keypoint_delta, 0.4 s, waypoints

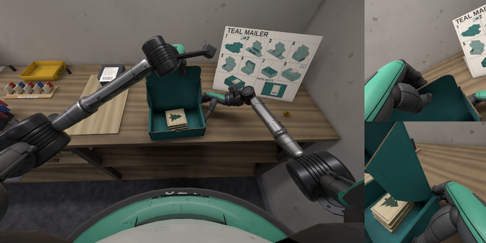R 74 530 426, -67 64 -36, -47 0 88, 96, tips 15 -12 123, 21 105 125, 4 106 125, -13 107 122, -28 104 102. L 4 323 438, 20 93 30, 4 30 -95, 0, tips 15 -39 124, 19 -52 124, 3 -51 125, -12 -50 121, -28 -50 109. Base. Head -1 55. Camera 1437, 0 82 57, 100 0 0

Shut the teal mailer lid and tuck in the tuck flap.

R499500500501500500501500501t501500501i500501500m500500500r500500500l500501500 L502522458496477561496462564t503475489i500513494m502509495r500503498l501500500 B500500500
